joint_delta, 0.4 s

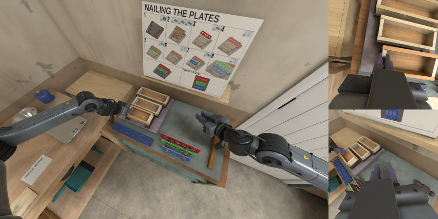R joints 79 65 -93 130 -21 -33 95, 523 -132 237, 72 48 -50, 55 -83 0, 22. L joints 75 60 -89 101 -49 -18 106, 580 292 100, 48 -18 -86, -29 -96 4, 10. Torso joints 389. Base. Head 8 58. Camera 228 10 728, 53 7 -85, 14 -99 0

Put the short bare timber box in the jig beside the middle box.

L490499498488515503487490 B500500500
